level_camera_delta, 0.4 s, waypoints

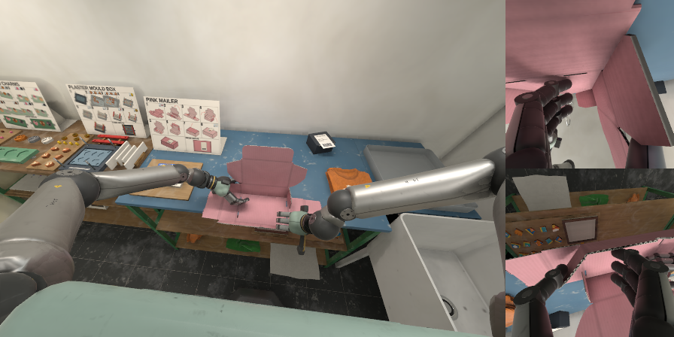R 149 650 282, -17 89 42, -98 -21 4, 66, tips 0 -43 145, 23 41 147, 0 41 147, -23 41 147. L -38 676 435, 86 52 0, 12 -20 97, 53, tips 0 36 145, 23 -35 147, 0 -34 146, -23 -34 147. Base. Head 6 49. Camera 1538, 0 76 65, 100 0 0

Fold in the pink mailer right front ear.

R494486492494430513499t500500500i500500500m500500500r500501500 L500506500501500501497t500496499i500505500m500500501r500500500 B500500500 E501500
